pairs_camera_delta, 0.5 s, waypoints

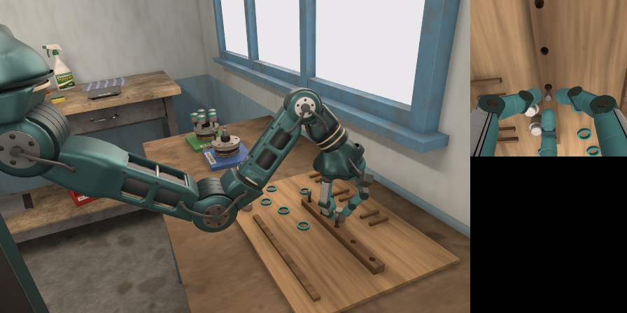R 218 113 707, 10 90 43, -96 -3 28, 20, tips 0 -19 153, 16 9 152, -16 9 152. Base. Camera 498, -10 -90 -43

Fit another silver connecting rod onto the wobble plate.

position x=+2 y=+13 z=+6 rotation rx=+0.0 ry=+0.0 rz=-0.1 grip=-5 thumb thumb_x=+0 thumb_y=+5 thumb_z=+0 index index_x=-4 index_y=-2 index_z=+0 middle middle_x=+4 middle_y=-2 middle_z=+0 | base forward=+0 left=+0 turn_left=+0.0
